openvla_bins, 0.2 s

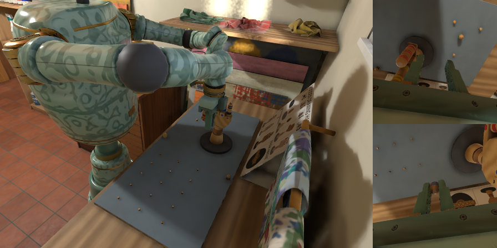R 80 1 734, -4 82 58, 47 -50 73, 15. L 96 -139 892, -4 82 57, 47 -49 73, 41. Base. Camera 617, 4 -82 -58

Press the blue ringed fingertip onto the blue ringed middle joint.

147 100 127 128 128 128 3 131 144 161 128 128 128 94 128 128 128
